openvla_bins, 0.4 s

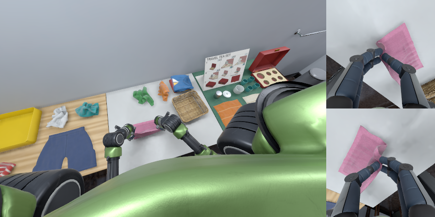R -16 132 803, -2 39 92, 85 49 -19, 0, tips 0 -10 144, 12 6 147, -12 4 147. L -215 183 778, -1 40 92, 42 -83 36, 0, tips 0 10 146, 12 -4 147, -12 -5 146. Base. Camera 1682, 0 -44 -90

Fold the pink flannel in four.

122 110 144 122 131 130 0 128 128 128 128 128 128 128 128 128 123 110 144 123 125 117 0 128 128 128 128 128 128 128 128 128 128 128 128
